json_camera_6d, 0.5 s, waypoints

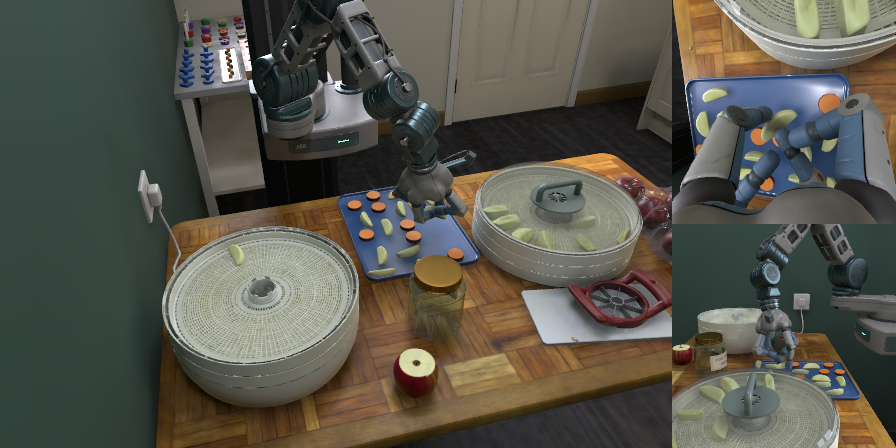R 211 -20 1158, 25 61 75, -52 74 -43, 12, tips 0 -35 163, 20 0 125, 0 -3 147, -21 0 125. Base. Camera 772, -5 -80 -60
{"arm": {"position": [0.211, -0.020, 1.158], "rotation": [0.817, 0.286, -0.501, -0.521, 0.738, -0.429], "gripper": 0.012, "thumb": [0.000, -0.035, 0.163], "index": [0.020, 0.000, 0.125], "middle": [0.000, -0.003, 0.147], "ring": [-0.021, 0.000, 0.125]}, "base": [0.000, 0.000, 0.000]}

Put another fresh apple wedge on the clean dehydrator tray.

{"arm": {"position": [0.116, -0.028, 1.072], "rotation": [0.994, -0.052, -0.092, -0.022, 0.750, -0.661], "gripper": 0.000, "thumb": [0.000, -0.032, 0.162], "index": [0.020, 0.000, 0.124], "middle": [0.000, -0.007, 0.144], "ring": [-0.020, 0.000, 0.124]}, "base": [0.000, 0.000, 0.000]}
